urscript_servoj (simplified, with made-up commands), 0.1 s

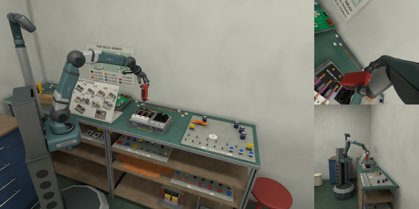R joints -7 17 89 35 -33, 663 71 295, 15 -31 -94, 84 55 -5, 37, tips 20 17 124, 23 68 126, 5 71 125. Torso joints 608. Base. Camera 14 -1179 867, 47 76 -45, 86 -50 4
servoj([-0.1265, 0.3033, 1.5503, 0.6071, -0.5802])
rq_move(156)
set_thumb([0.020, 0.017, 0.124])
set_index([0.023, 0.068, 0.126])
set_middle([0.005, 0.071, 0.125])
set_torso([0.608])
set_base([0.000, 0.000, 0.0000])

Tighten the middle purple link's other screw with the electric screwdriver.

servoj([-0.1277, 0.3018, 1.5480, 0.6108, -0.5792])
rq_move(196)
set_thumb([0.020, 0.058, 0.110])
set_index([0.021, 0.047, 0.118])
set_middle([0.005, 0.054, 0.118])
set_base([0.000, 0.000, 0.0002])
